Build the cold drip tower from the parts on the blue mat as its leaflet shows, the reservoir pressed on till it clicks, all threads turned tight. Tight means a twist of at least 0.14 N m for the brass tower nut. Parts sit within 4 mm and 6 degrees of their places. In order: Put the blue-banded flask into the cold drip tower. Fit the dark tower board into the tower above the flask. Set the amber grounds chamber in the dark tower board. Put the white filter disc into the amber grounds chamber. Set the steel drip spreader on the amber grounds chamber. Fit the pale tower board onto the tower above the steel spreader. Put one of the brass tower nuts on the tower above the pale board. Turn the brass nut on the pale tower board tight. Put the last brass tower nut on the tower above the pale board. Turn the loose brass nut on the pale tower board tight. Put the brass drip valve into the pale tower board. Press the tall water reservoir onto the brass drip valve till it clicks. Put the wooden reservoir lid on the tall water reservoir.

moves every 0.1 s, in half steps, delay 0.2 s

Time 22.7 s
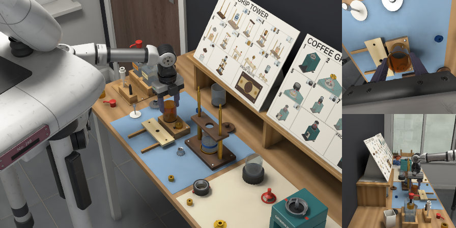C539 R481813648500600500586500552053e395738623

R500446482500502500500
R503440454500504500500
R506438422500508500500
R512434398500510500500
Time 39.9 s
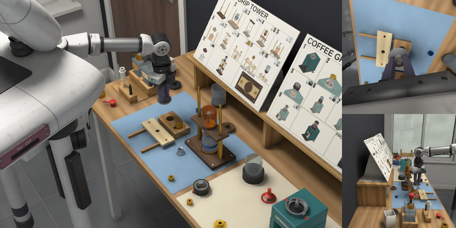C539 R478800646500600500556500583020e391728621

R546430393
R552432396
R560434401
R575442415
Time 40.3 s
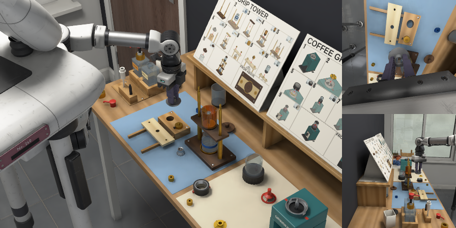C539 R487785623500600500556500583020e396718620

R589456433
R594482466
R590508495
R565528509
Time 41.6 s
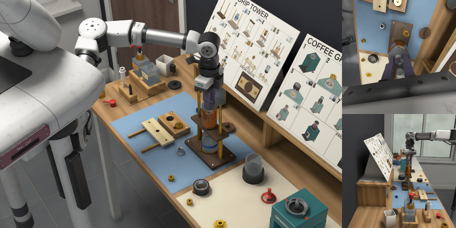C539 R516780608500600500556500583020e426715620

R500516500
hold
R500502500
hold
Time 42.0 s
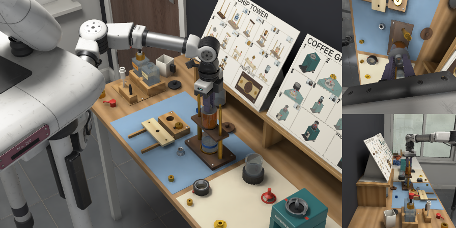C539 R516784608500600500556500583020e426717621

hold
R500504500500500500510
hold
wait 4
R500490500
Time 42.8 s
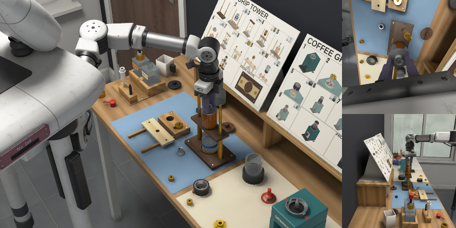C539 R516785608500600500556500583030e426717621

R498474499
R480464494500502500500
R452466489500504500500
R421484491500508500507
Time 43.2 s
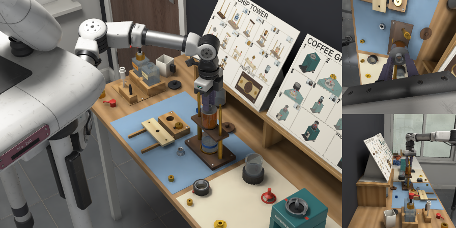C539 R515781608500600500556500583030e426716620

R400512498500514500500
R395540516500518500518
R403562535498522499500
R417578552497522501509
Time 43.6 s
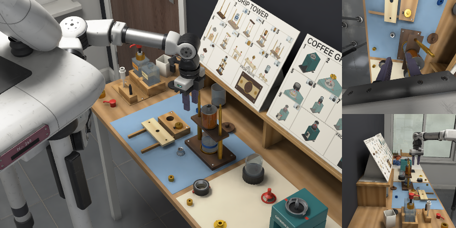C539 R497780607500600500562500578043e411713621

R428586562499524502500
R436588566502524501503
R441590566500524500500
R448590561500522500500
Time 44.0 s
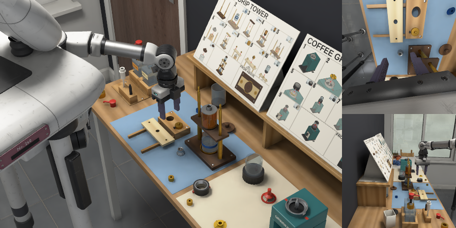C539 R480797619500600499575500566060e392722621

R456586554502518501500
R470574541502514501500
R483556525500508500500
R493534510500504500500
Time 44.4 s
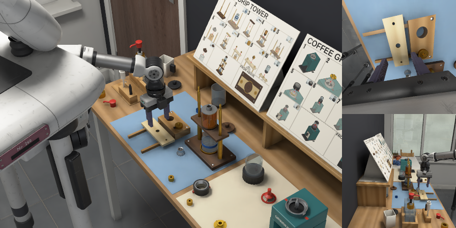C539 R470816631500600500584500554060e383732620

R496514503
R500504500
hold
hold
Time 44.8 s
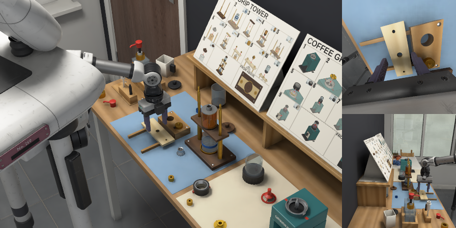C539 R469822633500600499586500552060e383737620

R499506497
R497514496
R498518499
R500518500
R502514501
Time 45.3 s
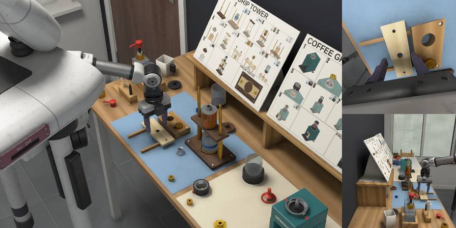C539 R468824633500600500586500552060e383737620

R504508502
hold
hold
hold
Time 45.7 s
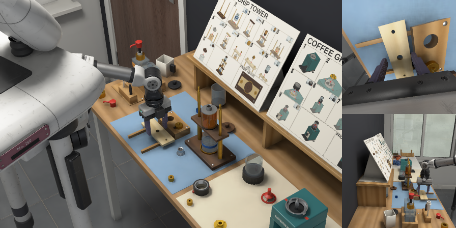C539 R469827633500600499586500552059e383739620

R502506501
R502510501
R499514502
R499516502
R502512501
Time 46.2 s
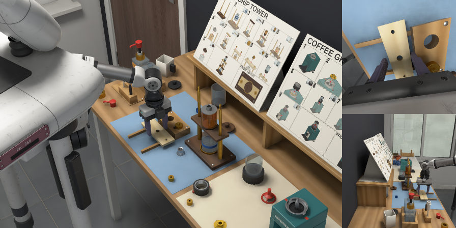C539 R469828633500600500585500552059e384739620

hold
hold
R503502499500500500460
R503502499500500500460
R502502501500500500460
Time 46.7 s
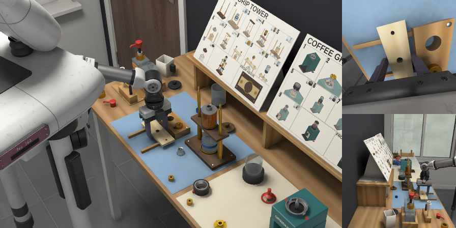C539 R469830633500600500585500552059e384740620

Re498510499
R500500500500500500490
R500500500500500500490
R500500500500500500490
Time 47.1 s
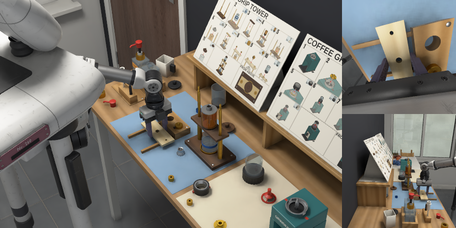C539 R469830633500600500585500552054e384741620

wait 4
R499484497
R502464496
R507440490
R516422481
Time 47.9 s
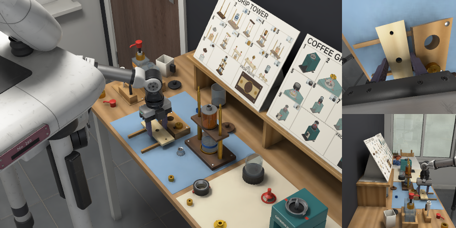C539 R469827633500600500585500552053e383741620

R525406468
R535396458
R541392451
R545394449
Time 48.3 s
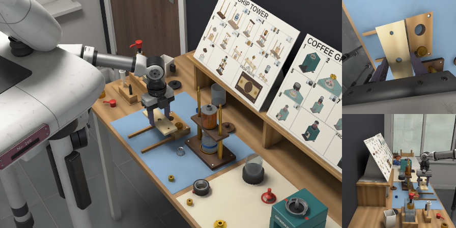C539 R473810628500600500585500552053e384732620

R547396448
R550398447
R558400449
R564404454
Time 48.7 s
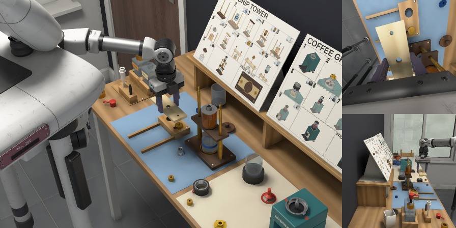C539 R482787617500600500585500552053e391720620

R577416464
R592430475500498500500e593488503
R599460491e599518509
R593492503500500500500e592524505
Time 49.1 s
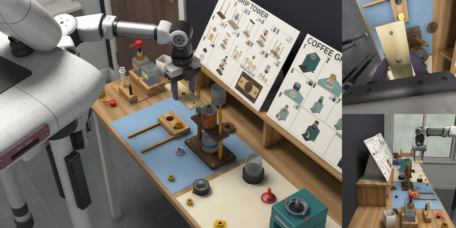C539 R497767608500600500585500552053e405710619

R569514506
R540522505501502498500
R518516505
hold
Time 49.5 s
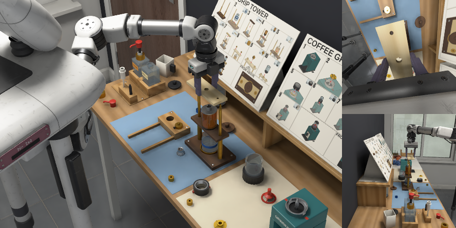C539 R515766608499600500585501553053e424713620

R500502500
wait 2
R499506502
R499510502
R497512501
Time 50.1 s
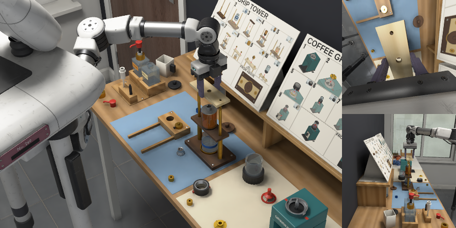C539 R516767608500600500585500552053e426714620

R498510499
R500510500
R500512500
R500512500
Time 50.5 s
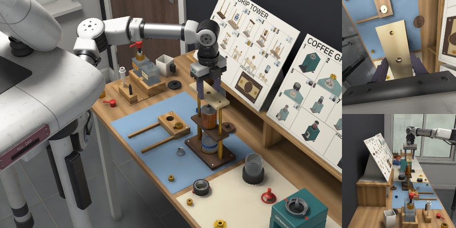C539 R516770608500600500585500552053e426715620

R500510500
R500510500
R500512500
R500512500
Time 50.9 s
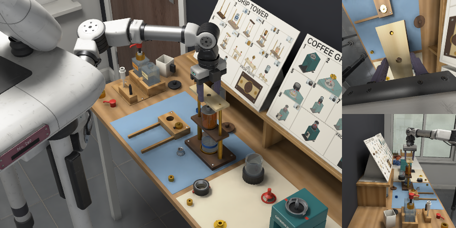C539 R516772608500600500585500552053e426716621

R500512500
R500510500
hold
hold
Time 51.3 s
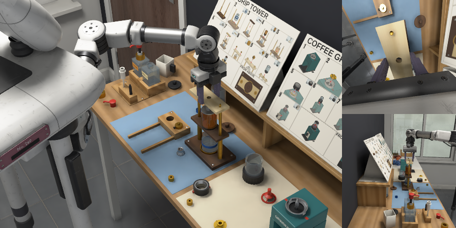C539 R516775608500600500585500552054e426717621

R500500500
hold
hold
hold
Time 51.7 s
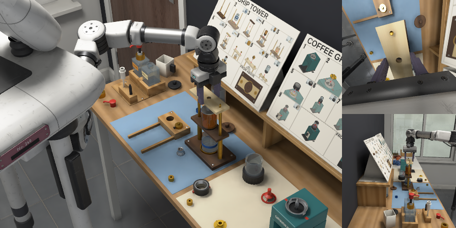C539 R516775608500600500585500552053e426717621

R500500500500500500510
hold
hold
hold
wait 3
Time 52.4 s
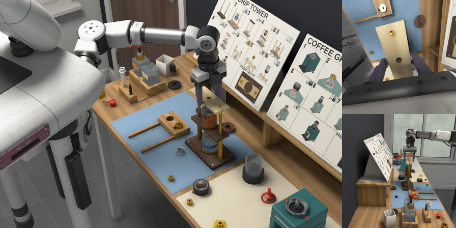C539 R516775608500600500585500552063e426717621

R498486499500498500500
R492470494500494500500
R469460473500478500497
R444462451500458500500
R427490437500442500500
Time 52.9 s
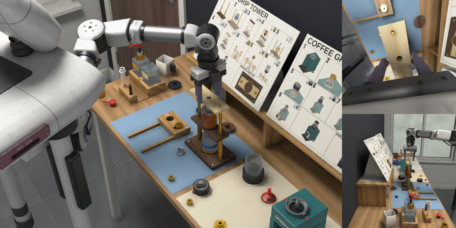C539 R515772608500600500584500554063e425716621

R422524433499434502500e442490499
R428564434497432501481e451510504
R437594438498434499476e464516504
R445612445498438499500e477522506
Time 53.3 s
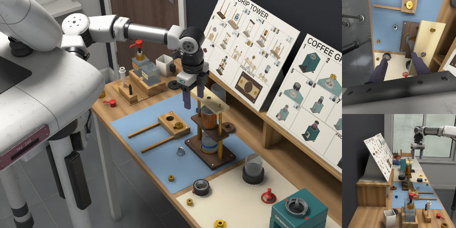C539 R501769595500600501558499582060e414710620

R454618449497442501500e495532509
R460622452499446502500
R462622456500450500500
R467616463500460500500
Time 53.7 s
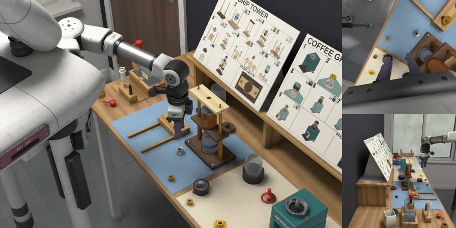C539 R489792583500600500515500599036e408715621

R472604472498470499500
R482582482498482499500
R491556491500490500500
R497530496
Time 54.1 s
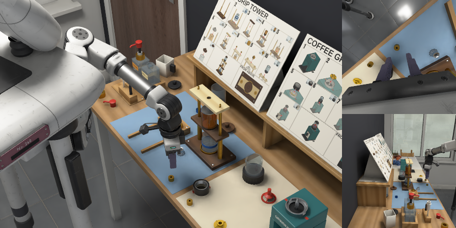C539 R482817575500600499485501599036e412725624

hold
hold
hold
hold
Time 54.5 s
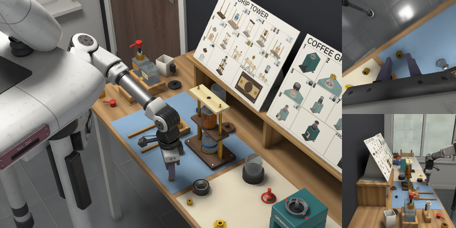C539 R481825574500600499480501598036e414730624

R501516503
R501534503
R500538500
R500530500
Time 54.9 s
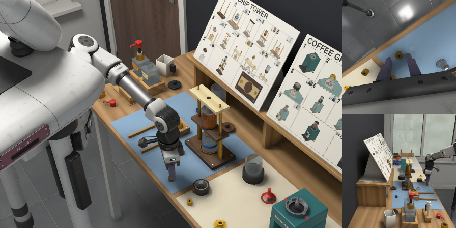C539 R481827574500600499481501598036e414731624

R500516500
hold
hold
R500500500500500500464
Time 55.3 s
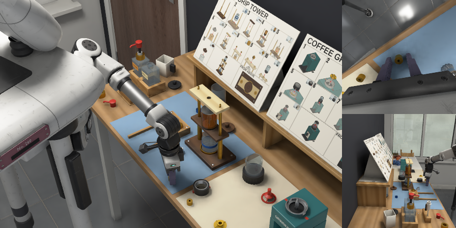C539 R481832574500600499481501598036e415735625

hold
hold
hold
hold
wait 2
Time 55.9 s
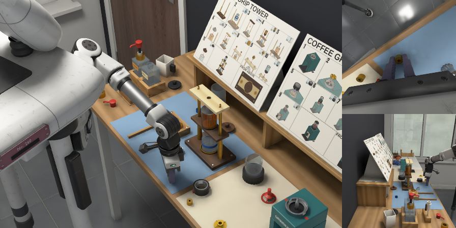C539 R481832574500600499481501598019e415735625

hold
R500480500500498500500
R501458503500494500500
R504430513500478500500
R506408523500460500500
R510400532500446500500
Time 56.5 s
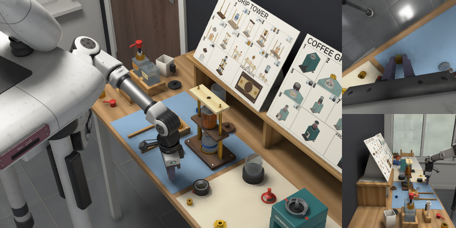C539 R481828575500600499479501598019e414732625

R514402539500436500500
R516408542500432500500
R516416542500432500500
R519422541498432499500
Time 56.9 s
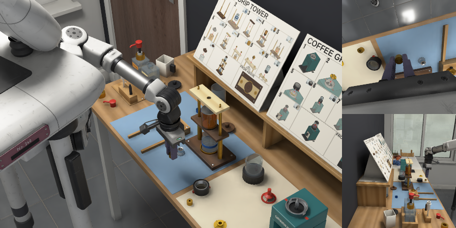C539 R483808581500600499445501583019e407721623

R519426541500432500500e488470489
R521428542499432502500e492496498
R522432545499434502500e498496499
R522434545500432500500e503482495
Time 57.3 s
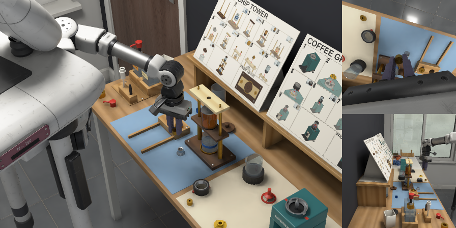C539 R487790590501600499411501546019e403712620

R523436546500432500500e507494499
R528440546500432500500e514494498
R531444550500432500500e520498501
R534452551500432500500e526500502
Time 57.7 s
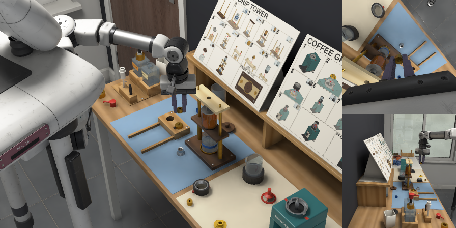C539 R492776600500600499400500497019e403711619

R538462553500432500500e531494500
R545476557500432500500e540486496
R546488560502436501500e543486495
R538506549502452501500
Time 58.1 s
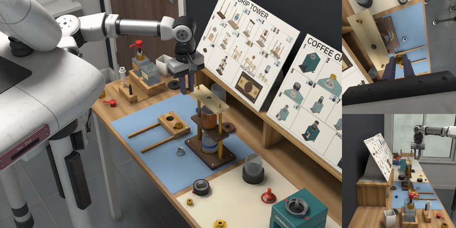C539 R499765611501600498414500448019e408710620

R526518532501470498500
R514516516501484498500
hold
hold
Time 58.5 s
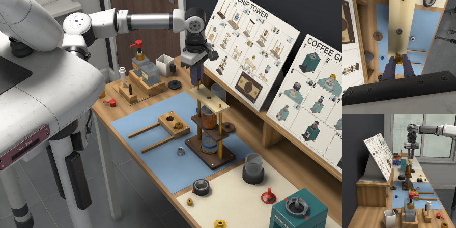C539 R507766621501600499439499421019e416709619

hold
R500502500
R500506500
R501510498
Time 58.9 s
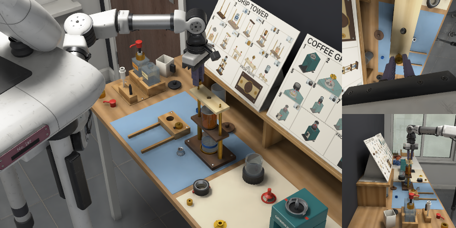C539 R508767621501600499441500419019e416709619

R499512497
R498512499
R499512502
R500510500
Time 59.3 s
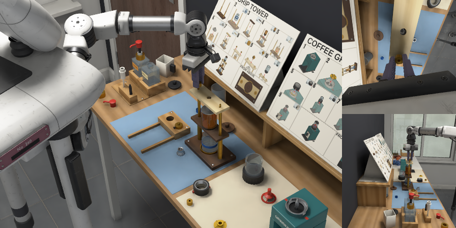C539 R508769621501600499441500420019e416710620

R500510500
R500508500
hold
hold
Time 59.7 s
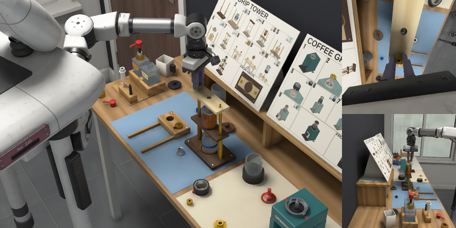C539 R508771621501600499441500420019e416711620

R499502497500548500500
R499504497500598500500
R499504497500618500500
R498504499500618500500
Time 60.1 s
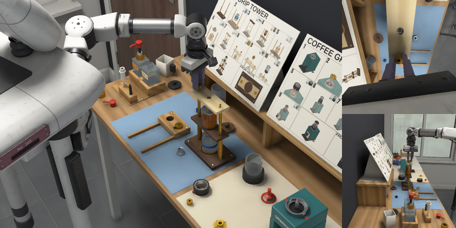C539 R508771621501600499424500435019e416712620

R498504499500618500500
R499504497500620500500
R499504497500620500500
R498504499500620500500e505530507
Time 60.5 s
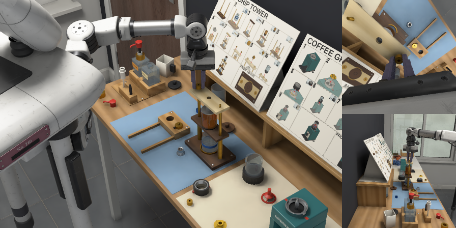C539 R508771621500600499401501516019e417717622

R496504498500618500500
R496504498500618500500
R496504498499620502500
R496504498499620502500
